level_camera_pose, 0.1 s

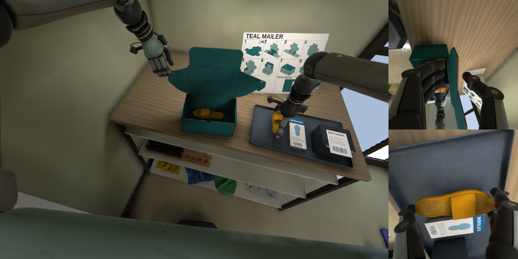R 396 606 468, 2 100 3, 37 -4 93, 126, tips 0 -84 140, 23 78 144, 0 86 139, -23 77 144. L -104 401 596, 39 91 14, 15 -21 97, 36, tips 0 28 145, 23 -26 147, 0 -26 147, -23 -26 147. Base. Head 6 54. Camera 1483, 0 82 58, 100 0 0
R599652367502600503537496593126t500500500i500500500m500500500r500500500 L474600399539591514515479597036t500500500i500500500m500500500r500500500 B500500500 E500500

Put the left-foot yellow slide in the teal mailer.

R599648367501600503537496593126t500505502i500499501m500494504r500498501 E499500
